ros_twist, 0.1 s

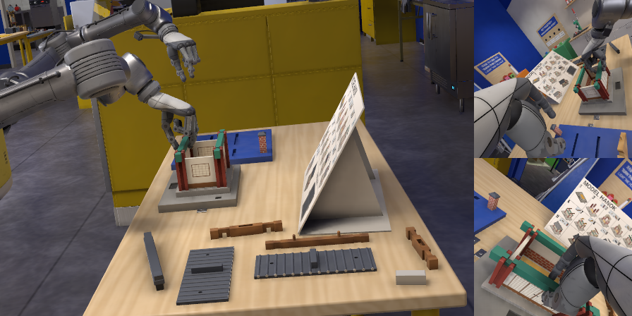R 589 78 113, 1 -1 -100, 99 -11 1, 11, tips 15 31 134, 17 67 135, 7 49 69, -11 46 61. L 598 423 239, 16 -23 -96, -56 78 -28, 22, tips 14 -24 134, 17 -78 135, 7 -47 80, -11 -43 71. Base. Camera 724 -1599 536, 0 96 -27, 99 -3 -11

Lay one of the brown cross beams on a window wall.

right_twist: {linear: {x: 0.001, y: 0.003, z: 0.016}, angular: {x: 0.00, y: 0.00, z: 0.00}}
right_gripper: {position: 0.025}
right_thumb: {thumb_x: -0.005, thumb_y: -0.027, thumb_z: -0.007}
right_index: {index_x: -0.005, index_y: 0.024, index_z: -0.001}
right_middle: {middle_x: 0.000, middle_y: 0.000, middle_z: -0.012}
right_ring: {ring_x: 0.000, ring_y: -0.006, ring_z: 0.010}
left_twist: {linear: {x: 0.000, y: 0.000, z: 0.000}, angular: {x: 0.00, y: 0.00, z: 0.00}}
left_gripper: {position: 0.022}
left_thumb: {thumb_x: 0.000, thumb_y: 0.000, thumb_z: 0.000}
left_index: {index_x: 0.000, index_y: 0.000, index_z: 0.000}
left_middle: {middle_x: 0.000, middle_y: 0.000, middle_z: 0.000}
left_ring: {ring_x: 0.000, ring_y: 0.000, ring_z: 0.000}
cmd_vel: {linear: {x: 0.000, y: 0.000}, angular: {z: 0.00}}
